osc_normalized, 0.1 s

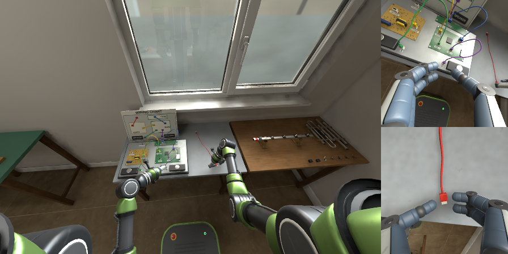R 524 -236 773, 6 -15 -99, 39 -91 16, 26, tips 0 -22 130, 12 21 131, -12 21 130. L 442 160 954, 62 -5 -79, 22 -95 23, 24, tips 0 21 145, 12 -20 147, -12 -20 146. Base. Camera 111 -6 1668, 67 -5 -74, -7 -100 0

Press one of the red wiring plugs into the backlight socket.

[-0.001, 0.000, -0.013, 0.000, 0.001, 0.028, 0.58, 0.000, 0.000, 0.000, 0.000, 0.000, 0.000, 0.000, 0.000, 0.000, 0.000, 0.000, 0.000, 0.000, 0.000, 0.000, 0.62, 0.000, 0.000, 0.000, 0.000, 0.000, 0.000, 0.000, 0.000, 0.000, 0.000, 0.000, 0.000]
